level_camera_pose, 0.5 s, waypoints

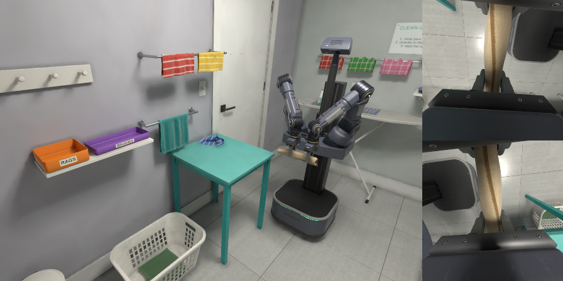R 546 713 1420, 0 100 0, -70 1 -72, 31. L 630 714 1336, 0 100 0, 70 0 71, 30. Base. Camera 796, 0 40 92, 100 -1 0
R637678605500600500430501428031 L658678584500600500570500571030 B500500500

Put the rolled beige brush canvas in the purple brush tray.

R637678605500600500430500429027 L658678584500600500570500571026 B500523500
